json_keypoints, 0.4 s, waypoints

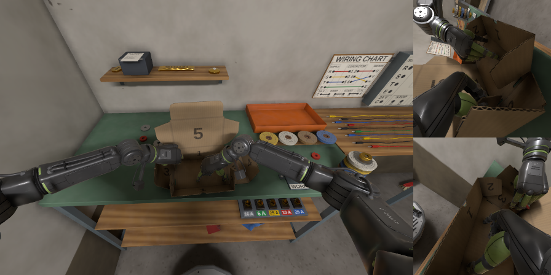R 453 -36 14, 0 1 -100, 5 100 1, 65, tips 14 -8 123, 16 100 125, 6 44 75, -10 40 66, -21 39 60. L 523 114 57, 53 2 -85, -5 100 0, 0, tips 13 -38 124, 22 -50 125, 4 -49 125, -10 -43 56, -22 -42 51. Base. Camera 99 -4 596, 72 -3 -69, -5 -100 0
{"right": {"points": [452.9, -37.0, 134.4, 450.6, -78.6, 14.1, 454.9, 6.4, 14.7], "thumb": [14.5, -8.4, 122.5], "index": [15.8, 99.9, 125.4], "middle": [6.0, 43.5, 74.6], "ring": [-10.0, 40.4, 66.2], "little": [-21.5, 39.4, 59.8]}, "left": {"points": [459.4, 110.9, 159.0, 522.4, 123.5, 57.2, 523.4, 103.6, 57.2], "thumb": [13.3, -37.8, 123.8], "index": [22.1, -50.3, 125.1], "middle": [4.4, -49.4, 124.8], "ring": [-10.3, -42.7, 55.6], "little": [-22.0, -41.5, 50.8]}, "base": [0.0, 0.0, 0.000]}

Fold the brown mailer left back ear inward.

{"right": {"points": [453.2, -36.3, 118.2, 449.7, -74.4, -0.8, 454.0, -4.4, -2.7], "thumb": [18.0, -7.5, 123.4], "index": [12.8, 93.4, 126.4], "middle": [6.0, 43.6, 74.7], "ring": [-10.1, 40.7, 66.3], "little": [-21.0, 39.6, 59.5]}, "left": {"points": [456.2, 111.0, 147.4, 518.5, 124.1, 45.2, 519.3, 104.1, 45.1], "thumb": [21.6, -66.3, 110.7], "index": [20.1, -36.6, 119.1], "middle": [5.2, -39.3, 119.4], "ring": [-10.4, -43.0, 55.2], "little": [-21.6, -41.5, 50.8]}, "base": [0.1, 0.0, 0.000]}
